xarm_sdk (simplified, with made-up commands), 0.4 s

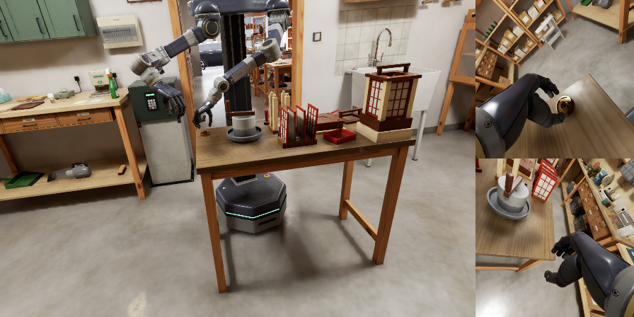R 406 -508 1003, 0 0 -100, 64 77 0, 43, tips 15 18 124, 21 76 125, 4 77 125, -12 77 122, -27 79 109. L 201 -338 857, 0 0 -100, 26 97 0, 42, tips 15 -18 125, 24 -75 126, 6 -75 125, -10 -40 66, -21 -39 60. Base. Camera 1555 -679 1303, -84 32 -43, 39 92 -8
right.set_servo_cartesian([406.5, -508.4, 1003.3, 179.8, -0.1, 140.2])
right.set_gripper_position(383)
right.move_thumb(15.3, 18.0, 124.0)
right.move_index(21.0, 75.9, 125.3)
right.move_middle(4.1, 76.6, 125.1)
right.move_ring(-12.4, 76.7, 121.8)
right.move_little(-27.3, 78.6, 109.4)
left.set_servo_cartesian([201.1, -337.7, 857.1, 180.0, 0.3, 165.2])
left.set_gripper_position(373)
left.move_thumb(14.9, -18.1, 124.7)
left.move_index(23.9, -74.9, 125.6)
left.move_middle(6.3, -75.5, 125.0)
left.move_ring(-9.7, -40.2, 65.8)
left.move_little(-21.3, -39.1, 60.1)
base.move(0.0, 0.0, 0.0)

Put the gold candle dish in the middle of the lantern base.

right.set_servo_cartesian([406.4, -508.3, 1003.4, 179.8, -0.2, 140.3])
right.set_gripper_position(382)
right.move_thumb(15.4, 17.7, 124.0)
right.move_index(20.9, 75.7, 125.5)
right.move_middle(4.1, 76.5, 125.1)
right.move_ring(-12.4, 76.5, 121.7)
right.move_little(-27.2, 78.5, 109.4)
left.set_servo_cartesian([202.4, -337.0, 845.6, 179.9, -0.3, 164.7])
left.set_gripper_position(268)
left.move_thumb(14.9, -24.1, 124.7)
left.move_index(23.9, -68.9, 125.6)
left.move_middle(6.3, -70.5, 125.0)
left.move_ring(-9.7, -40.3, 65.3)
left.move_little(-20.8, -39.0, 59.6)
